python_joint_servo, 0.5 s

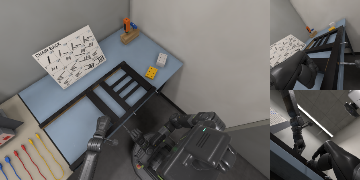R joints 25 6 -88 88 -113 -88 95, 358 86 15, 100 2 5, -5 7 100, 0, tips 15 36 124, 17 53 126, 7 45 63, -10 42 56, -22 42 51. L joints 85 63 -93 115 80 -22 4, 488 133 34, 16 -32 -93, -61 71 -35, 0, tips 21 -44 80, 17 -47 124, 6 -44 75, -10 -41 66, -22 -39 60. Torso joints 200. Base. Camera 276 184 930, 26 -34 -90, -71 -70 7
right.servo_j([0.429, 0.106, -1.544, 1.542, -1.975, -1.543, 1.661])
right.gripper.move(0.000)
right.move_thumb(0.015, 0.036, 0.124)
right.move_index(0.017, 0.053, 0.126)
right.move_middle(0.007, 0.045, 0.063)
right.move_ring(-0.010, 0.042, 0.056)
right.move_little(-0.022, 0.042, 0.051)
left.servo_j([1.491, 1.097, -1.620, 2.010, 1.401, -0.391, 0.074])
left.gripper.move(0.000)
left.move_thumb(0.021, -0.044, 0.080)
left.move_index(0.017, -0.047, 0.124)
left.move_middle(0.006, -0.044, 0.075)
left.move_ring(-0.010, -0.041, 0.066)
left.move_little(-0.022, -0.039, 0.060)
torso.move(0.200)
base.move(0.000, 0.000, 0.000)

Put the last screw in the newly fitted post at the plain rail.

right.servo_j([0.438, 0.105, -1.537, 1.537, -1.967, -1.537, 1.669])
right.move_thumb(0.017, 0.044, 0.122)
right.move_index(0.018, 0.046, 0.122)
right.move_ring(-0.010, 0.043, 0.056)
right.move_little(-0.021, 0.041, 0.051)
left.servo_j([1.484, 1.093, -1.627, 2.004, 1.394, -0.393, 0.074])
left.move_thumb(0.021, -0.044, 0.081)
left.move_index(0.017, -0.049, 0.125)
left.move_little(-0.023, -0.039, 0.061)
